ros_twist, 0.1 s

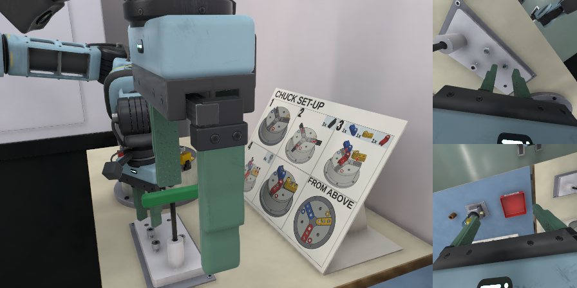R 312 -388 300, 0 0 -100, 0 100 0, 110. L 339 16 66, 1 0 -100, -51 86 -1, 32. Base. Camera 255 -598 413, 34 89 -31, 93 -36 -2

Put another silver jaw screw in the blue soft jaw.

right_twist: {linear: {x: 0.000, y: 0.000, z: 0.000}, angular: {x: 0.00, y: 0.00, z: 0.00}}
right_gripper: {position: 0.110}
left_twist: {linear: {x: 0.008, y: -0.005, z: -0.062}, angular: {x: 0.00, y: 0.00, z: 0.00}}
left_gripper: {position: 0.032}
cmd_vel: {linear: {x: 0.000, y: 0.000}, angular: {z: 0.00}}
